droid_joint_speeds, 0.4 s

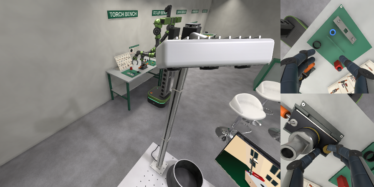R joints -53 28 42 -40 -81 -70, 441 145 879, 1 0 -100, -69 72 0, 25, tips 0 -27 147, 12 8 140, -12 23 147. L joints 26 -12 109 -11 -59 -163, 409 403 975, 0 0 -100, 76 65 0, 62, tips 0 40 146, 12 -39 147, -12 -39 147. Torso joints 824. Base. Camera -1056 2017 1866, 51 -62 -59, -77 -64 1

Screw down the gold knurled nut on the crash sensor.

[0.02, -0.41, 0.66, -0.05, 0.78, -1.32, 0.70, 0.000, 0.020, -0.005, 0.000, 0.031, 0.003, 0.000, 0.000, 0.000, 0.00, 0.00, 0.00, 0.00, 0.00, 0.00, 0.51, 0.000, 0.000, 0.000, 0.000, 0.000, 0.000, 0.000, 0.000, 0.000, 0.000, 0.000, 0.000, 0.000]
